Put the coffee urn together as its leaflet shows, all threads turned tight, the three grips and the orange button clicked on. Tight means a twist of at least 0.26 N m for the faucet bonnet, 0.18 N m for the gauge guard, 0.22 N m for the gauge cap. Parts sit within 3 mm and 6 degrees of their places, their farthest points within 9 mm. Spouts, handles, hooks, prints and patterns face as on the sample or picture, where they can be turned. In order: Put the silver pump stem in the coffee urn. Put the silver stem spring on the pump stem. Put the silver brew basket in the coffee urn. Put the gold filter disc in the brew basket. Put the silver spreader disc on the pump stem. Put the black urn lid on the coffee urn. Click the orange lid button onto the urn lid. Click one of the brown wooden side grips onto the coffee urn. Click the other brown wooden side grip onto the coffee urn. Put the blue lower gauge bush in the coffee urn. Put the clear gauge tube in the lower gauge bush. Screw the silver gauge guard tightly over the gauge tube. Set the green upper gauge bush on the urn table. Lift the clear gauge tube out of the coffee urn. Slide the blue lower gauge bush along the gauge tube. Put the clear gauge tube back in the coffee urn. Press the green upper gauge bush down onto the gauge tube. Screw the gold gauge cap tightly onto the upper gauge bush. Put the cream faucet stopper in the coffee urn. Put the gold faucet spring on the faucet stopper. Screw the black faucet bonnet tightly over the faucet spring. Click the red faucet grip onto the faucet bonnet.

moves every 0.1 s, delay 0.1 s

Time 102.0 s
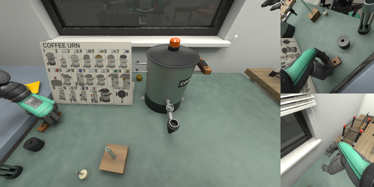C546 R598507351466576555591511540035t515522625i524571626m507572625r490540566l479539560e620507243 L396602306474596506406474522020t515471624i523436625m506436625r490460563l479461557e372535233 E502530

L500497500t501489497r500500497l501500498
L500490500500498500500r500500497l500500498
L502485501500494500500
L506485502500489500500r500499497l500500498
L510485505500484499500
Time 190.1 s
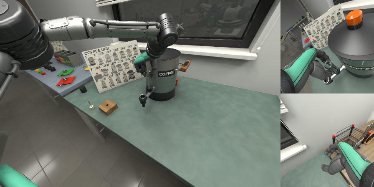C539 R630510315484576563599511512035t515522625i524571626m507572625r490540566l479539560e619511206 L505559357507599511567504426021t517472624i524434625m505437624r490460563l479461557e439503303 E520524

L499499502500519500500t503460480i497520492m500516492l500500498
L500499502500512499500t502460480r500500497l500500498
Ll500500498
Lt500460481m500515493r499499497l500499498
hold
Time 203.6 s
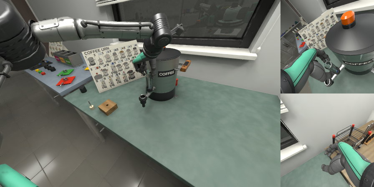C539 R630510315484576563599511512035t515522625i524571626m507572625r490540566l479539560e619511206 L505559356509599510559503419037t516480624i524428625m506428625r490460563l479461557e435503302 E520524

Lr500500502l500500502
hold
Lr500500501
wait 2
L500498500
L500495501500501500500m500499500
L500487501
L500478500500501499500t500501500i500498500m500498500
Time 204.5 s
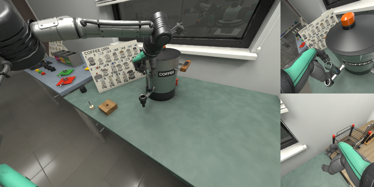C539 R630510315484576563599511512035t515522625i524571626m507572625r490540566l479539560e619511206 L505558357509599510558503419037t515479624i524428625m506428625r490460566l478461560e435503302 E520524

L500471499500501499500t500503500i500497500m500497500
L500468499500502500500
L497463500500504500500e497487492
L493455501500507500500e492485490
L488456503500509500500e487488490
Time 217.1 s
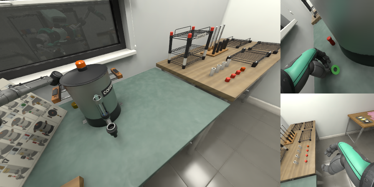C539 R630510315484576563599511512035t515522625i524571626m507572625r490540566l479539560e619511206 L407606378506600499421504439007t515466624i524438625m506449625r490460566l478461560e391538286 E520524

Lt500495500i500504500
Lt500495500i500505500
Lt500495500i500505500
Lt500497500i500505500
Lt500497499m500501500
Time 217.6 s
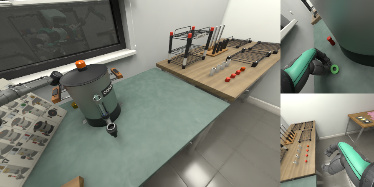C539 R630510315484576563599511512035t515522625i524571626m507572625r490540566l479539560e619511206 L407606378506600499421504439000t515459625i524445625m506449625r490460566l478461560e391538286 E520524

Lt501484494i498507497m499508496r500500498l501500498
Lt503472487i497512494m499514492r500500497l501500497
Lt502480491i498508496m499510494
Lt501491497i499503499m501505498r500500497l501499497
L500498500t500498499i499501499m501500500l500500498
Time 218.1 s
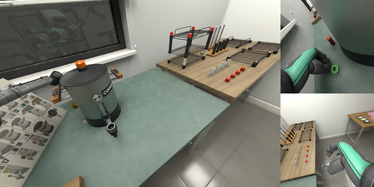C539 R630510315484576563599511512035t515522625i524571626m507572625r490540566l479539560e619511206 L407606378506600499421504439000t515452623i524447625m504452624r490460563l479461557e391538286 E520524

L500492500t499506500i500496500m501494501r500500499l501500500
L500486499500501500500t499519501i502486501m500484501r500500502l500500502
L499485499501505501500t499527501i501480501m500479502r500499504l500500502
L498488498501509501500t499523501i500483500m500479501l500500502
L496490497502512501500r500500502l500500502
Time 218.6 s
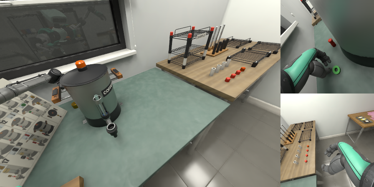C539 R630510315484576563599511512035t515522625i524571626m507572625r490540566l479539560e619511206 L407602378505600500419504441020t515470624i525433626m506437626r490460564l479460557e391537286 E520524

L495491495502514501500
L497494489503515502500t500501500i499500500r500500501
L501497484503514502500
L501501483503511502500
L502504488502509501500
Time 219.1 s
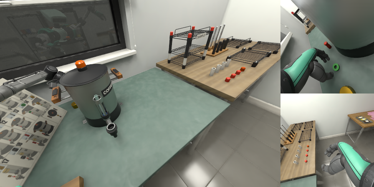C539 R630510315484576563599511512035t515522625i524571626m507572625r490540566l479539560e619511206 L405598374502600503408503462043t515482624i524425626m506424626r490460566l478460559e390537285 E520524

L501504494
L501502498
hold
hold
hold
L500506500499501499500t500497500i500502500m501502500e504498505
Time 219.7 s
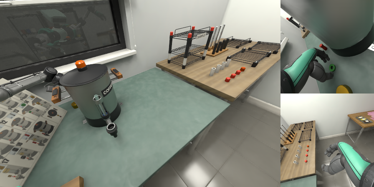C539 R630510315484576563599511512035t515522625i524571626m507572625r490540566l479539560e619511206 L406600371502600505405503469043t515482624i523425626m506424626r490460566l478460559e389537283 E520524

L500513500498501499500t501489498i500506499m500506498r500500498l501500499
L499515500t500497499i500502499m500502499r500501500l501501500
L500513499t501490498i500506499m500505498r500500498l500500499
L499508499t500503501i500499501m500499501r500500501l500500501
L500505500i500498501
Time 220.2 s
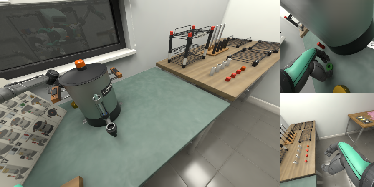C539 R630509315484576563599511512035t515522625i524571626m507572625r490540566l479539560e619510206 L406605370503600503405503470031t515475623i523430625m506429624r490460565l479461559e390537285 E520524

L500502500
hold
Lt499502500
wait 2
L500500500t500496501i500506500m500505500
hold
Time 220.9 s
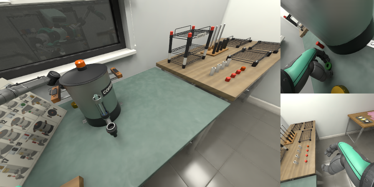C539 R630509315484576563599511512035t515522625i524571626m507572625r490540566l479539560e619510206 L406606370503600503405503470035t515478624i523428626m506428625r490460566l479461560e391538286 E520524

Li500506500m500505500
Lt500493500i500506500m500505500
Lt500493499i500506500m500505500
Lt500497499m500503500
L501501500t501490497i499504498m500503498r500500499l500500499
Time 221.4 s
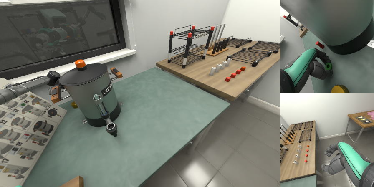C539 R630509315484576563599511512035t515522625i524571626m507572625r490540566l479539560e619510206 L406606370502600503405503470024t515474625i524436626m506435626r490460566l479461560e391538286 E520524

Lt502482495i499507497m500506497r500500497l500500497
Lt502476493i499509497m500509496l501500497
Li499510497r500500497
Lt502479494r500500497l501499498
L500493500l501499498
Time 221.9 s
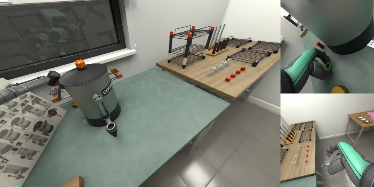C539 R630509315484576563599511512035t515522625i524571626m507572625r490540566l479539560e619510206 L406606370503600503405503470021t515472624i524437626m506435625r490460563l479461557e391538286 E520524

L500480500r500500497l500500498
L500465500500499499500l500500498
L500456499r500499497l500500498
L499450499500499499500
L499445499r500499498l500499498
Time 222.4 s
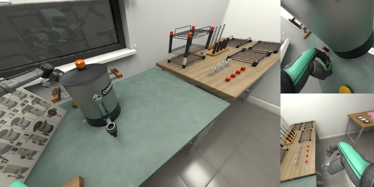C539 R630509315484576563599511512035t515522625i524571626m507572625r490540566l479539560e619510206 L406591370503600503405504469021t515472625i524437626m506435625r490459559l479460553e389535283 E520524

L499443498500499499500
L499442498500499499500e500486499
L499442497500499499500r500499499l500499499e502485502
L500441496500500499500e504484504
L502443494500501499500e506485504
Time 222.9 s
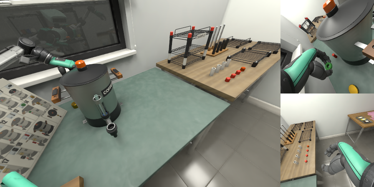C539 R630510315484576563599511512035t515522625i524571626m507572625r490540566l479539560e619511206 L405563370504600504406506467021t515472625i524437626m506435625r490458557l478458551e388529282 E520524

L504443494500501499500i498511496r499499499e508482505
L507444491500502499500e508481505
L510444488500504499500
L516448483500506498500
L523451479501508498500i498508498m499510496
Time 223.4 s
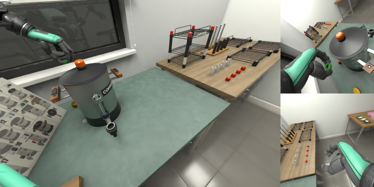C539 R630509315484576563599511512035t515522625i524571626m507572625r490540566l479539560e619510206 L408534365506600505404507471020t515472625i524439624m506435625r490457556l478458551e391520284 E520524

L530459475501510499500
L536465471500512499500t502481494i498506498m500510496
L540473468499513499500t501484495i499505498m501509496
L542479466500513499500t500483495i499505499m500511496e494497492
L543485465500513500500t499483495m500513495
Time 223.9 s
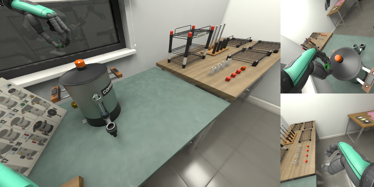C539 R630509315484576563599511512035t515522625i524571626m507572625r490540566l479539560e619510206 L425516351509600504401509490016t517469624i523442624m506434625r490457556l478458551e391516282 E520524

L544489463500513500500i500503499
L543495462499513500500i500504498m500515494
L542499461500512500500t498483494
L539507460500511500500i499502499
L535517459500509501500
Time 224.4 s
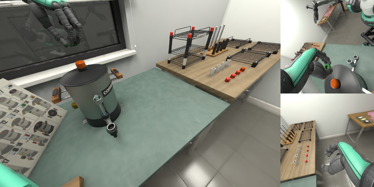C539 R630510315484576563599511511035t515522625i524571626m507572625r490540566l479539560e619511206 L446513332508600503401507511015t517469624i523444623m507434625r490457556l478458551e389517280 E520524

L527531464499507501500
L518543472499504501500t501494498i500504499m500501501
L510550482t500511505i501495503m500494505r500502510l501503509
L505536491500500500500t500509505i501498503m500498505
Lt499505504i501500502m500501503
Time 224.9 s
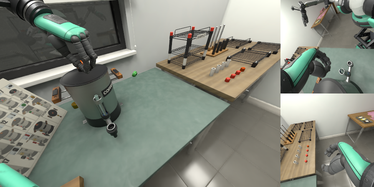C539 R630510315484576563599511512035t515522625i524571626m507572625r490540566l479539560e619511206 L457531318505600502402505520002t515460622i523442625m506443624r490459561l479461556e383526274 E520524

Lt500497501i500505500m500505500
Lt500494500i500507499m500506499
L500500500500500500500t500495499i500503499m500503499
Lt501488496i499506498m500506498r500500498l500500498
Lt502482493i498509497m499509496r500500497l501500497
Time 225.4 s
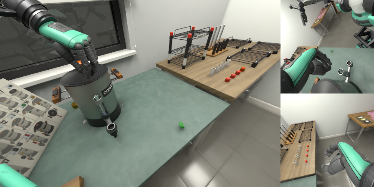C539 R630510315484576563599511512035t515522625i524571626m507572625r490540566l479539560e619511206 L457533317506600503402505520000t515458624i524448625m506448625r490459566l479461560e382527272 E520524

Li498508497m499508496
Lt500493498i499503499m499504499r500500497l501499497
Lt500498500i499501500m500501500r500500497
Lt500498499l500500498
Lt500497499m500502499r500499498l500499498
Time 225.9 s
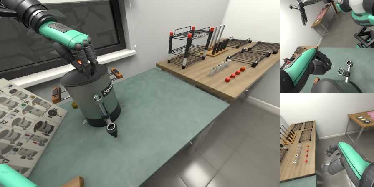C539 R630510315484576563599511512035t515522625i524571626m507572625r490540566l479539560e619511206 L457533317506600503402505520000t515457624i524448626m506449626r490459561l479460555e382527272 E520524

Lr500499499l500499499
Lt500496499i500503499
Lr500500501l500500501
Li500502499
hold
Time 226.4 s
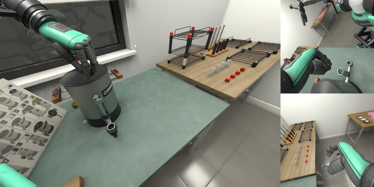C539 R630510315484576563599511512035t515522625i524571626m507572625r490540566l479539560e619511206 L457533317506600503402505520000t515457624i524449625m506449626r490459560l478460554e382527272 E520524

hold
hold
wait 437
L500501499
L500507498501500503500t500498499i499500500m500500499
L500514498501500505500t500505500i500495501m500494500r500500502l501501502
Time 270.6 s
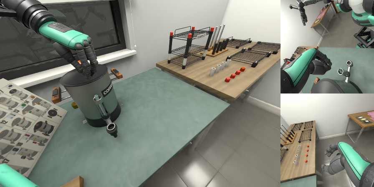C539 R630510315484576563599511512035t515522625i524571626m507572625r490540566l479539560e619511206 L457533317506600503402505520000t515457624i524449625m506449626r490459561l478460555e382527272 E520524

L500521498501500504500t500511500i501488501m500488500l501501504
L500524498t500513500i500489500m500488500r500500502
L500525497t500509500r500500502l500500502
L500523497r500500502l500500502
L500517498r500500502
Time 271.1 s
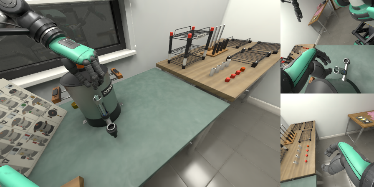C539 R630510315484576563599511512035t515522625i524571626m507572625r490540566l479539560e619511206 L457543316501600504402500520018t515469624i524437626m506437625r490459563l479461558e380530270 E520524

L500510499
L500504499r500501501
hold
hold
hold
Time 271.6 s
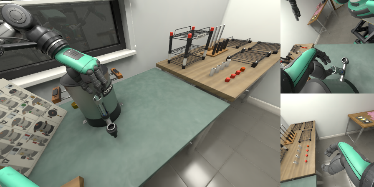C539 R630510315484576563599511512035t515522625i524571626m507572625r490540566l479539560e619511206 L457548316501600504402500520020t515471624i524436626m506436625r490460566l479461560e379532268 E520524

L498501499t500499500i500501500m500501500
L497504499
L497509499499500501500
L499512499
L500511500500500500500
L500508500
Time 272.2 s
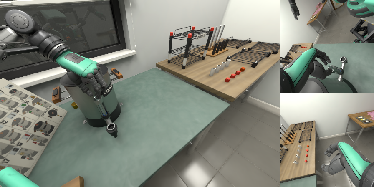C539 R630510315484576563599511512035t515522625i524571626m507572625r490540566l479539560e619511206 L456551315500600503402500520018t515470624i524437626m506437625r490460566l479461560e379533267 E520524

L499504500
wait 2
L500500500
hold
Lt500496500i500506500m500505500
hold
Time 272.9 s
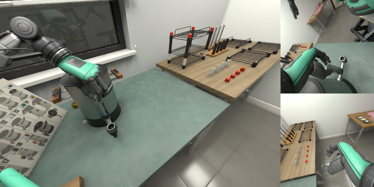C539 R630510315484576563599511512035t515522625i524571626m507572625r490540566l479539560e619511206 L456554315501600504402500520017t515470624i524437626m506437625r490460566l479461560e378533266 E520524

Lt500496500i500507499m500505500
Lt500496500i500507499m500505500
Lt500496500m500505500
Lt499500500i500505500m500505500
L500500500t500495498i499501499m500502498l500500499
